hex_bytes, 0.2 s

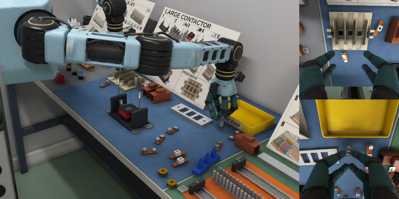R 243 624 1091, -1 100 0, 60 0 -80, 10, tips 19 -14 131, 19 12 131, -19 6 131, -19 -7 131. L -118 583 1410, 0 100 0, 60 0 -80, 66, tips 19 41 131, 19 -41 131, -19 -41 131, -19 41 131. Base. Camera 681, 1 47 88, 100 -3 0

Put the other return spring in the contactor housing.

76069E6997ED7EB5F5FFF800800800800800800800800800800800800800800800800800800674800800800800800800800800800800800800800800800
